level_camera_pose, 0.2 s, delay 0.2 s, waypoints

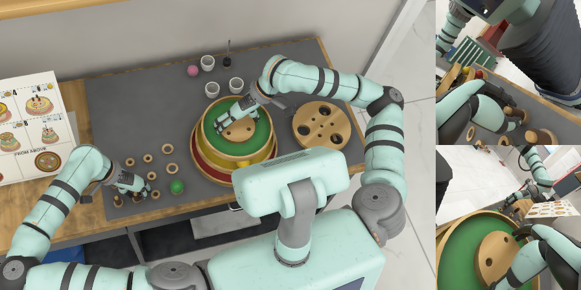R 111 1085 603, 1 100 2, -94 2 -34, 81, tips 12 -10 102, 18 100 98, 3 99 100. L -157 1179 437, 0 100 0, -100 0 3, 14, tips 13 -26 105, 20 -53 105, 5 -52 106. Base. Camera 1226, 4 89 45, 100 -5 0
R528771401501600502406502466081t500500500i500500500m500500500 L461795359500600500400500503014t500500500i500500500m500500500 B500500500

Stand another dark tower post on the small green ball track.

R536765404t500487493i500504497m500505496 L461795359500600500400500502000t500493498i499504499m500504498
